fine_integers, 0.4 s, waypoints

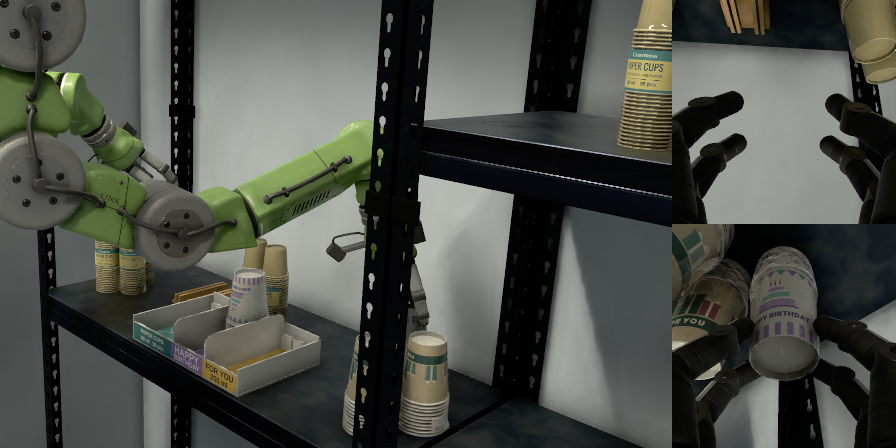R 579 -376 809, 22 -22 -95, 72 70 0, 41, tips 19 -28 147, 18 29 147, -18 27 146, -18 -27 146. L 560 202 905, 72 -1 -70, 2 100 0, 59, tips 18 38 147, 18 -37 147, -18 -38 147, -18 38 147. Base. Camera -327 -954 1215, 76 60 -25, 63 -77 5
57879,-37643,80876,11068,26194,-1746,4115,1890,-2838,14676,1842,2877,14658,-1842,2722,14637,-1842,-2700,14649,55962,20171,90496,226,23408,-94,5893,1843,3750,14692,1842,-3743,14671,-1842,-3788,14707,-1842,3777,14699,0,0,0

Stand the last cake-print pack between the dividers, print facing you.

52057,-25871,86062,8266,27244,-1287,2712,1886,-2353,14577,1842,2188,14520,-1842,2220,14537,-1842,-2163,14540,55907,20211,90521,223,23403,-103,5948,1843,3773,14695,1842,-3778,14674,-1842,-3824,14710,-1842,3810,14702,12,6,1
